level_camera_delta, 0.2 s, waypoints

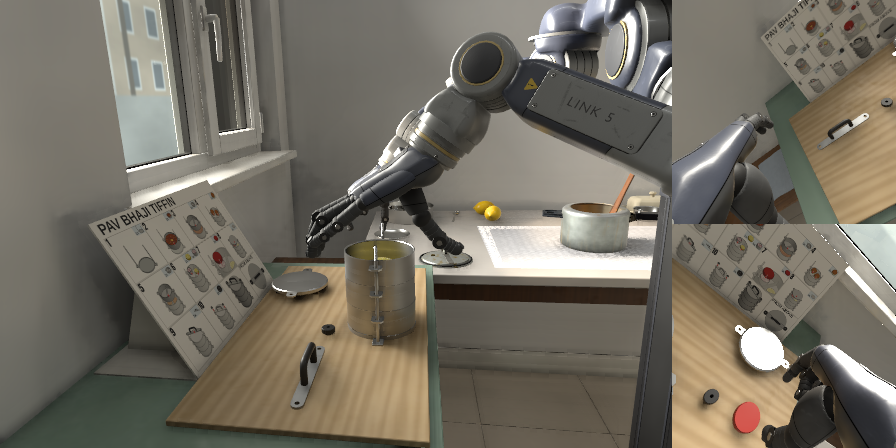R 56 272 1032, 0 100 2, -98 0 17, 38, tips 15 10 124, 15 83 125, 6 43 74, -10 41 66, -21 40 59. L 51 185 540, 0 100 1, 98 0 -18, 96, tips 16 37 106, 21 -130 107, 4 -130 108, -12 -131 104, -30 -123 86. Base. Camera 429, -1 25 97, 100 5 0

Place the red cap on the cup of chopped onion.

R499547513498500501501t500499500i500500500m500500500r500500500l500500500 L500501500t500500500i500500500m500499500r500500500l499498498 B500500500
